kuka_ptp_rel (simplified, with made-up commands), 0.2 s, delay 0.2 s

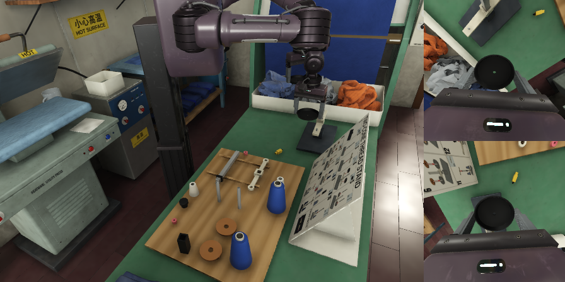R joints 89 8 -111 83 -69 0 105, 465 1 192, 1 0 -100, -87 49 -1, 86. L joints 100 47 -114 106 -72 2 -103, 458 217 252, 0 0 -100, -94 -34 0, 86. Torso joints 913. Base. Camera 201 -985 756, -12 81 -57, 99 8 -9

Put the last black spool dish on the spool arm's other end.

R: PTP_REL {A1 -1.15, A2 -3.85, A3 -1.24, A4 -11.12, A5 0.80, A6 3.34, A7 -6.35}
R: GRIP(76.3)
L: GRIP(76.5)
